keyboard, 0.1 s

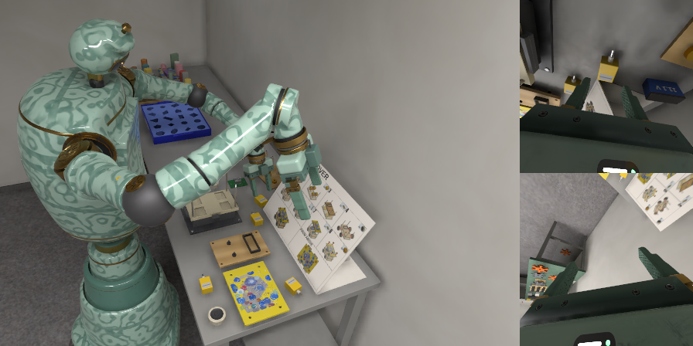R 138 513 620, 39 91 -13, 31 0 95, 110. L 65 943 1160, 21 94 -28, 81 0 58, 56. Base. Camera 1008, 4 59 80, 100 -6 0

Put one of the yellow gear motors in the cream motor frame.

L> f1
